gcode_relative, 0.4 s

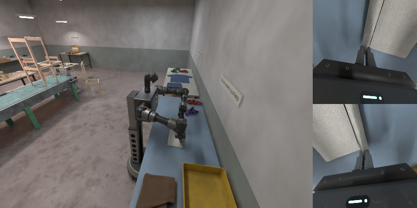R 476 -147 82, 20 -1 -98, 98 -3 20, 4. L 479 114 81, 20 0 -98, -98 3 -20, 6. Base. Camera 416 -1231 1180, -18 84 -50, 98 22 2

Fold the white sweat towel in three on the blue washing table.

T1 G91 G1 X-36.6 Y0.9 Z-3.3 A-0.3 B-6.3 C-0.1 S2.0
T2 G91 G1 X-37.5 Y2.8 Z-3.1 A0.0 B-6.7 C0.1 S7.2
